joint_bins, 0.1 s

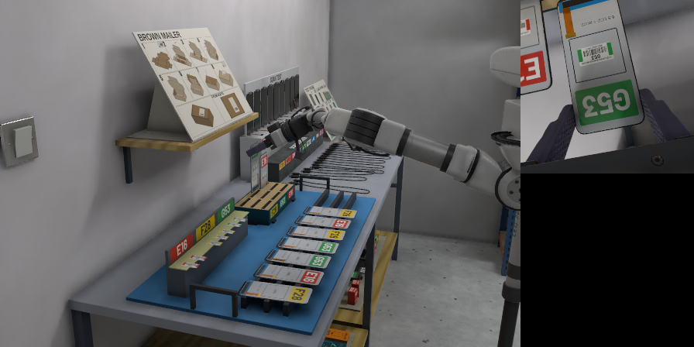R joints 17 108 106 71 128 60 98, 805 -566 208, 79 -35 -50, 40 92 0, 71. Torso joints 576. Camera 894 1137 632, -6 -96 -28, -100 6 -1

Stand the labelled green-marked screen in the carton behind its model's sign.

128 127 129 128 129 127 127 156 128
